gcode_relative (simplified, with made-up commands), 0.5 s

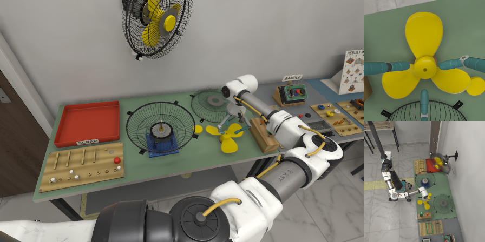R 571 -492 871, 0 0 -100, 53 85 0, 58, tips 0 -36 181, 30 18 181, -31 18 181. Base. Camera -39 -154 1601, 69 -10 -72, -9 -99 6

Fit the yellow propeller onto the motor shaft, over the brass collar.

G91 G1 X4.1 Y1.3 Z-45.5 A0.0 B0.0 C0.0 S57.7
